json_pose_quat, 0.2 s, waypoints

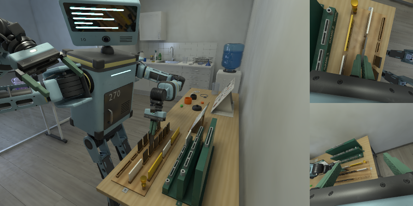R 222 -402 519, 74 18 -64, 1 -97 -26, 110. L 327 -50 166, -1 -37 -93, -100 1 0, 5. Base. Camera 660 -675 632, -42 82 -38, 89 45 -1
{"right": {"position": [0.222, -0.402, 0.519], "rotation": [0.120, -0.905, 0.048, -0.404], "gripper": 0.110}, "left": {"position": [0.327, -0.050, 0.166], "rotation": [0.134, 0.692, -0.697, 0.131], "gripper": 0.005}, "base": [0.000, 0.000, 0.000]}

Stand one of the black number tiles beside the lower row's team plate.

{"right": {"position": [0.221, -0.402, 0.520], "rotation": [0.119, -0.906, 0.048, -0.404]}, "left": {"position": [0.411, -0.003, 0.157], "rotation": [0.133, 0.692, -0.697, 0.131], "gripper": 0.000}, "base": [0.001, -0.001, 0.000]}
